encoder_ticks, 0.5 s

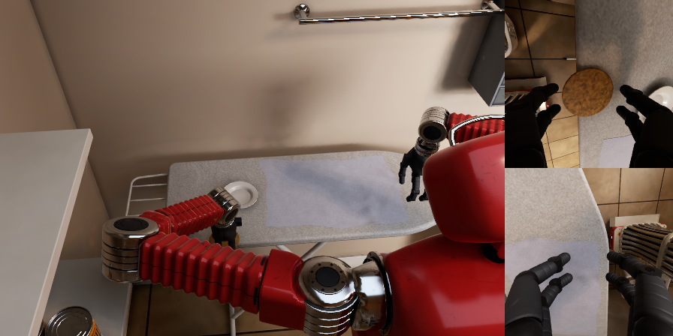R joints 86 34 -94 94 86 -83 -118, 521 -149 1002, 0 1 -100, -100 4 0, 54, tips 18 -35 147, 18 35 147, -18 35 147, -18 -35 147. L joints 89 71 -119 109 -117 49 50, 470 405 900, 31 0 -95, 95 -1 31, 91, tips 18 54 147, 18 -53 147, -18 -53 147, -18 54 147. Torso joints 538. Camera -333 380 1944, 72 -5 -69, -8 -100 -1
3029,2440,977,3121,3022,1102,709,54,18,-35,147,18,35,147,-18,35,147,-18,-35,147,3065,2859,692,3291,712,2603,2616,91,18,54,147,18,-53,147,-18,-53,147,-18,54,147,538

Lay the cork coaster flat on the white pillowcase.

3029,2440,977,3121,3022,1102,709,54,18,-35,147,18,35,147,-18,35,147,-18,-35,147,3019,2893,696,3326,556,2540,2719,81,18,48,147,18,-49,147,-18,-49,147,-18,50,147,538
